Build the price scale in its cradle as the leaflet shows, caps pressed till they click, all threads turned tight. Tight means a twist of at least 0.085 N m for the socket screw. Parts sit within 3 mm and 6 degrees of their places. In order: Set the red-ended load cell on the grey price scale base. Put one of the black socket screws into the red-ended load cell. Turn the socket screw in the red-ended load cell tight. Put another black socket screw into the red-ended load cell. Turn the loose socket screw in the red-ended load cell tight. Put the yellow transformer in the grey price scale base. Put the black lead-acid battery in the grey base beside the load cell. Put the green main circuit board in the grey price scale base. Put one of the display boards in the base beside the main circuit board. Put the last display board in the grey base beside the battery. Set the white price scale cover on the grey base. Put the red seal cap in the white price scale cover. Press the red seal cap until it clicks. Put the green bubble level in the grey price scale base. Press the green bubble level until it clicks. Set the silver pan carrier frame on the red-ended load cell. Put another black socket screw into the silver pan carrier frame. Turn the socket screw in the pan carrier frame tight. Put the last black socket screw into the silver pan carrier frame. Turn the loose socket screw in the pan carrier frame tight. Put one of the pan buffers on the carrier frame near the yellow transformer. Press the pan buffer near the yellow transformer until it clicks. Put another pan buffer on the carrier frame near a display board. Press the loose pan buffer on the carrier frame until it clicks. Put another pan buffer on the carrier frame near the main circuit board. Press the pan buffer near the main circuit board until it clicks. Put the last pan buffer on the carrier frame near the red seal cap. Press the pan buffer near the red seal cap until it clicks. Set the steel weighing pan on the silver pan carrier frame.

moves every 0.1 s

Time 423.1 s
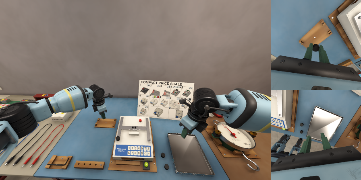C533 R562609313500600500588500548033e628554274 L444628360500600500561500421021e397565298

L550480499500471500500e527492514
L549481499500472500500e529491514
L548481498500472500500e531492512
L545483498500474500500e531494511
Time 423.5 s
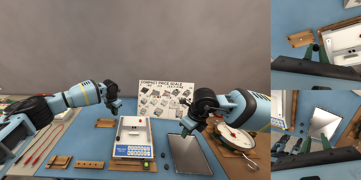C533 R562609313500600500588500548033e628554274 L465620360500600500588500452021e410562304

L537490499500478500500e527497508
L528502499500483500500e522502506
L517509500500490499500
L507514500500496499500
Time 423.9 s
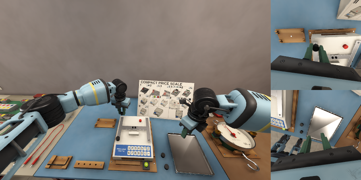C533 R562609313500600500588500548033e628554274 L476621360500600500596500472021e419562307

L501511500
hold
hold
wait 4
L499503497
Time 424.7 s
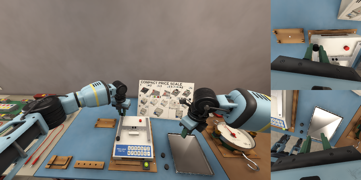C533 R562609313500600500588500548033e628554274 L476623360500600500596500472021e420563307

L498507495
L498509496
L498509498
L499508500
